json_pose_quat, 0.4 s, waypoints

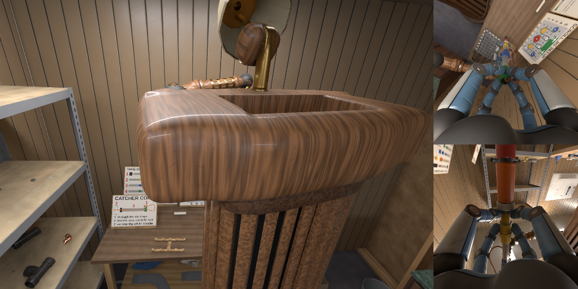R 591 -261 357, -3 100 0, -71 -3 71, 35, tips 0 -25 178, 24 1 178, 1 29 178, -29 -1 178. L 592 -250 739, -1 0 -100, 41 91 0, 21, tips 0 16 178, 19 3 178, -2 -24 179, -21 -2 177. Base. Camera -453 298 1127, 86 -33 -39, -33 -94 5
{"right": {"position": [0.591, -0.261, 0.357], "rotation": [0.260, -0.282, 0.648, 0.658], "gripper": 0.035, "thumb": [0.000, -0.025, 0.178], "index": [0.024, 0.001, 0.178], "middle": [0.001, 0.029, 0.178], "ring": [-0.029, -0.001, 0.178]}, "left": {"position": [0.592, -0.250, 0.739], "rotation": [0.005, -0.212, -0.977, 0.000], "gripper": 0.021, "thumb": [0.000, 0.016, 0.178], "index": [0.019, 0.003, 0.178], "middle": [-0.002, -0.024, 0.179], "ring": [-0.021, -0.002, 0.177]}, "base": [0.000, 0.000, 0.000]}

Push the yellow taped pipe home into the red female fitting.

{"right": {"position": [0.591, -0.261, 0.354], "gripper": 0.020, "thumb": [0.001, -0.018, 0.175], "index": [0.014, -0.006, 0.173], "middle": [-0.005, 0.020, 0.174], "ring": [-0.021, 0.005, 0.175]}, "left": {"position": [0.592, -0.250, 0.737], "rotation": [0.004, -0.212, -0.977, 0.000], "gripper": 0.007, "thumb": [0.000, -0.009, 0.161], "index": [-0.016, 0.000, 0.154], "middle": [0.000, 0.014, 0.153], "ring": [0.013, 0.000, 0.154]}}
